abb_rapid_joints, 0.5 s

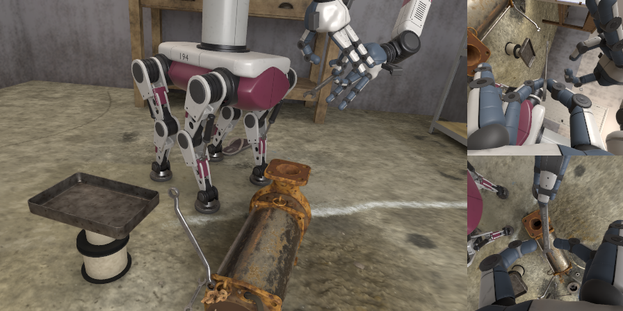R joints 129 46 51 127 67 40 -93, 502 -126 578, 0 34 -94, 100 0 0, 24, tips 0 -22 129, 23 101 131, 0 20 131, -23 102 129. L joints 110 24 50 87 16 -39 42, 505 -50 553, -32 -90 -31, 1 -33 95, 0, tips 0 8 144, 23 -89 140, 0 -7 146, -23 -83 143. Torso joints 9. Camera 851 -818 660, -61 68 -41, 72 69 7
T_ROB_R: MoveAbsJ [129.5,46.1,50.9,127.0,66.7,39.8,-93.5], vmax, fine, tool0;
T_ROB_R: g_MoveTo 24.2;
T_ROB_R: Set_thumb [0.0,-21.9,128.9];
T_ROB_R: Set_index [23.0,100.7,130.9];
T_ROB_R: Set_middle [0.0,20.0,130.8];
T_ROB_R: Set_ring [-23.0,101.9,129.5];
T_ROB_L: MoveAbsJ [109.8,24.1,50.3,86.6,15.6,-38.7,42.5], vmax, fine, tool0;
T_ROB_L: g_MoveTo 0.0;
T_ROB_L: Set_thumb [0.0,8.4,143.7];
T_ROB_L: Set_index [23.0,-88.9,140.1];
T_ROB_L: Set_middle [0.0,-7.2,145.9];
T_ROB_L: Set_ring [-23.0,-83.4,143.1];
Set_torso [9.3];

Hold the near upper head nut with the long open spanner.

T_ROB_R: MoveAbsJ [134.1,54.0,45.9,127.5,72.4,37.8,-104.9], vmax, fine, tool0;
T_ROB_R: Set_thumb [0.0,-21.8,129.0];
T_ROB_R: Set_index [23.0,103.7,128.0];
T_ROB_R: Set_middle [0.0,20.4,130.7];
T_ROB_R: Set_ring [-23.0,102.2,129.2];
T_ROB_L: MoveAbsJ [109.8,24.2,50.3,86.6,15.6,-38.7,42.4], vmax, fine, tool0;
T_ROB_L: Set_thumb [0.0,-19.9,125.0];
T_ROB_L: Set_index [23.0,-89.1,140.3];
T_ROB_L: Set_middle [0.0,34.8,112.6];
T_ROB_L: Set_ring [-23.0,-83.0,143.3];
